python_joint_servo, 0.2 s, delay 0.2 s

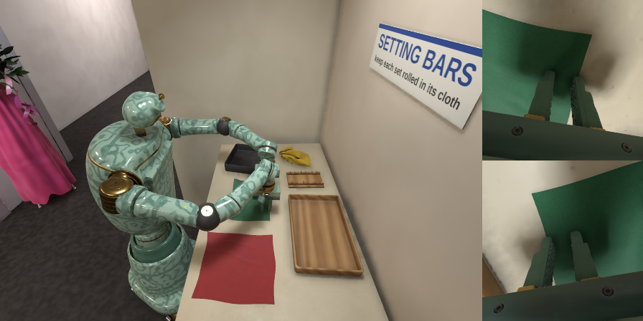R joints 90 13 -72 67 115 -122 5, 608 -79 15, -1 0 -100, -100 4 1, 21. L joints 102 10 -94 61 -122 104 106, 617 66 14, -1 0 -100, 100 -3 -1, 21. Torso joints 225. Base. Camera 577 -816 786, -7 82 -57, 100 5 -5
right.servo_j([1.572, 0.222, -1.259, 1.165, 2.000, -2.126, 0.083])
right.gripper.move(0.021)
left.servo_j([1.776, 0.180, -1.632, 1.060, -2.123, 1.823, 1.849])
left.gripper.move(0.021)
torso.move(0.225)
base.move(0.000, 0.000, 0.000)

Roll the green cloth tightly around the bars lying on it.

right.servo_j([1.563, 0.219, -1.257, 1.156, 1.984, -2.116, 0.070])
left.servo_j([1.767, 0.177, -1.633, 1.052, -2.124, 1.815, 1.849])
